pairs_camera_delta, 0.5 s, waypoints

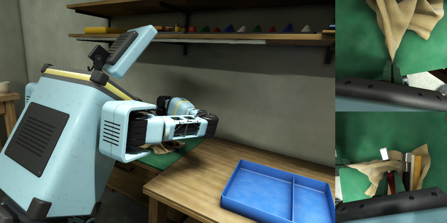R -69 139 1213, -27 90 33, 35 -23 91, 17. L -179 189 1118, 12 92 37, 57 24 -79, 3. Base. Camera 513, 5 -96 -27

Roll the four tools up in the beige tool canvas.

R: position x=+1 y=-1 z=+3 rotation rx=+0.6 ry=-10.5 rz=-5.8 grip=-9 | L: position x=-15 y=-17 z=+21 rotation rx=-0.1 ry=+3.2 rz=+0.8 grip=+1 | base forward=+0 left=+0 turn_left=+0.0
